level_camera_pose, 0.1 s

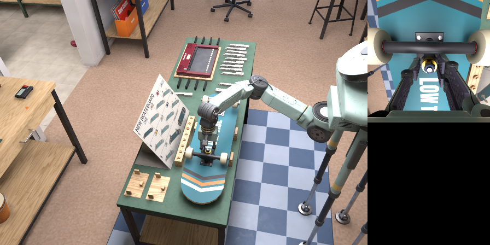R 33 1213 963, -2 100 -8, -97 0 24, 32. Base. Camera 1346, -5 72 69, 100 7 0
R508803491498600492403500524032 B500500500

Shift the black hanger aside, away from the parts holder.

R508801491498600492403500524000
